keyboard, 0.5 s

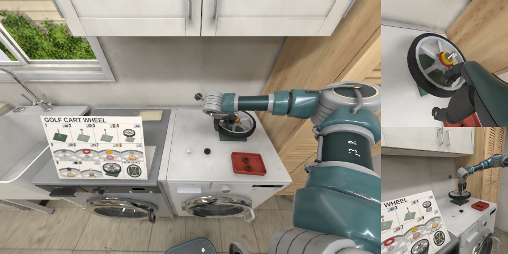R 158 456 462, 3 100 2, 77 -4 64, 53, tips 15 13 124, 24 81 126, 6 81 126, -10 40 66, -22 39 60. Base. Camera 1454, 0 71 71, 100 0 0

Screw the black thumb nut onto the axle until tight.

> a56 f59 s52
